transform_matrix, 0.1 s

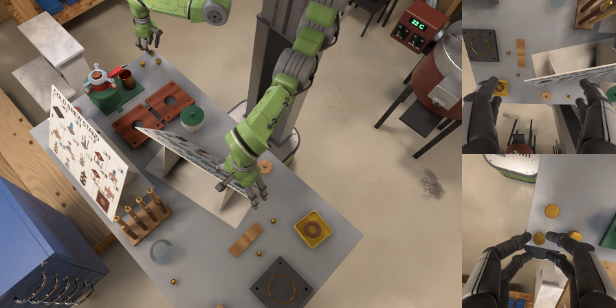R 260 -457 56, 0 0 -100, 97 25 0, 21, tips 18 -19 146, 18 19 147, -18 19 146, -18 -19 147. L 503 331 313, 0 0 -100, 0 -100 0, 126, tips 18 74 147, 18 -74 147, -18 -74 147, -18 74 147. Base. Camera 764 528 1188, -32 -29 -90, -71 70 3
right matrix: -0.252 0.968 -0.004 0.260 0.968 0.252 -0.001 -0.457 0.000 -0.004 -1.000 0.056; gripper: 0.021; thumb: 0.018 -0.019 0.146; index: 0.018 0.019 0.147; middle: -0.018 0.019 0.146; ring: -0.018 -0.019 0.147
left matrix: 1.000 0.000 -0.002 0.503 0.000 -1.000 0.001 0.331 -0.002 -0.001 -1.000 0.313; gripper: 0.126; thumb: 0.018 0.074 0.147; index: 0.018 -0.074 0.147; middle: -0.018 -0.074 0.147; ring: -0.018 0.074 0.147
base: 0.000 0.000 0.000

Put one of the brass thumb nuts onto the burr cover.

right matrix: -0.252 0.968 -0.004 0.260 0.968 0.252 -0.001 -0.457 0.000 -0.004 -1.000 0.048; gripper: 0.022
